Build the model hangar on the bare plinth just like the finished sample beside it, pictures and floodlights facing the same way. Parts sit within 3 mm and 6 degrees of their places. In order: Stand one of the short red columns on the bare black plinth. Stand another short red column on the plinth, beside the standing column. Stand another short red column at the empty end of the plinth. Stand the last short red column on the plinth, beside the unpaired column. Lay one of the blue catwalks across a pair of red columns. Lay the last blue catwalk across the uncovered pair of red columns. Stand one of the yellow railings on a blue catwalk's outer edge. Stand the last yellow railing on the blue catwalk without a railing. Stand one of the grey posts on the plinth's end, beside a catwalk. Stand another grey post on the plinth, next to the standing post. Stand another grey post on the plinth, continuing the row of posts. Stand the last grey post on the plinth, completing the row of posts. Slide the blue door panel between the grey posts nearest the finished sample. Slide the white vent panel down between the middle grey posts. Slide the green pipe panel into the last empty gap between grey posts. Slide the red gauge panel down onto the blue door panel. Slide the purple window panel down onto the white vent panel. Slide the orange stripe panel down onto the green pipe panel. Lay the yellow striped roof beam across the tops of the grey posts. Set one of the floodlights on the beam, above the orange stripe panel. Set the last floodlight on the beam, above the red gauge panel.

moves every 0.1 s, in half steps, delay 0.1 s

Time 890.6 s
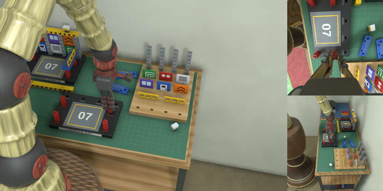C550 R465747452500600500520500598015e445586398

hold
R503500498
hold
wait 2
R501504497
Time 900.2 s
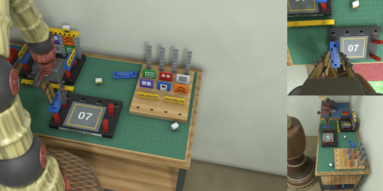C550 R416740453500600500598500479035e419581394

hold
R501506497
R501514497500502500500
R502520496
R503518498
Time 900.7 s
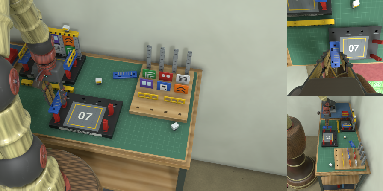C550 R416742453500600500598500479035e419582396

R502510496
R501502497
hold
hold
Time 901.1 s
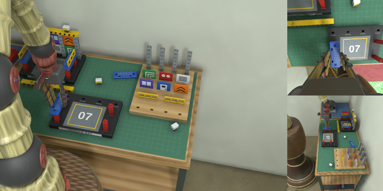C550 R416744453500600500598500479035e419583397

R501502497500500500512
hold
hold
hold
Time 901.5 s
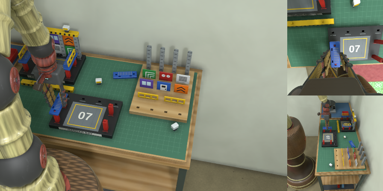C550 R416744453500600500598500479035e419583397

hold
hold
hold
hold
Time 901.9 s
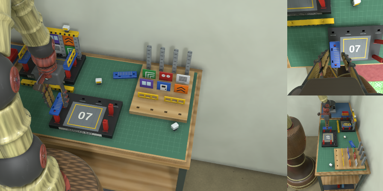C550 R416745453500600500598500479047e419583397

hold
R502478499
R506458501500502500500
R520440516500510500500
R538444528498522501503
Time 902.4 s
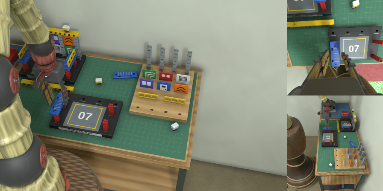C550 R416741454500600500598500478047e419581395

R554468546500532500500
R563500555500538500500
R566522557500540500500
R568526558500542500500
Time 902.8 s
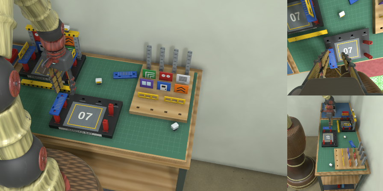C550 R426734461500600500591500460047e424580395

R567526554500542500500
R567524554502540499500
R567524554502540499500
R566526557502540499500
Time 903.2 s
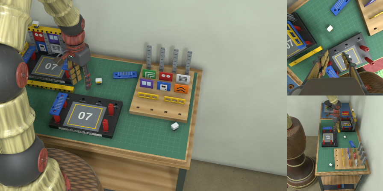C550 R439739474499600499576500435050e431586405

R566526557502540499500
R566526557502540499500
R566524557502540499500
R565524555502540499500
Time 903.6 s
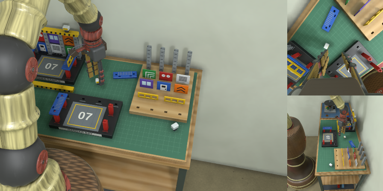C550 R453745486499600499555500416050e438594414

R565526555502540499500
R565526555502540499500
R566524557502540499500
R561524553502538499500
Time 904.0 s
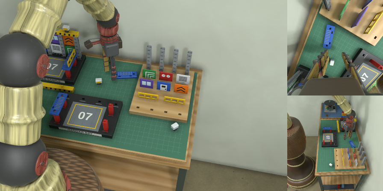C550 R466750498499600499529500404050e446604423

R550524543502530499500
R535526527502522499500
R518520512502512499500
R506514501
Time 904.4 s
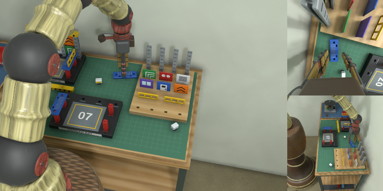C550 R477755507499600499507499400050e452614429

R499506498
hold
hold
hold
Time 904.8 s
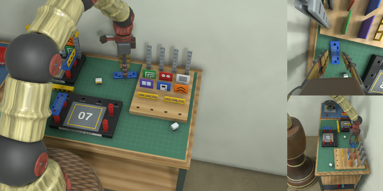C550 R477757508500600500505500400050e452615430

R501508497501500497500
R499518496
R499524496
R501520497
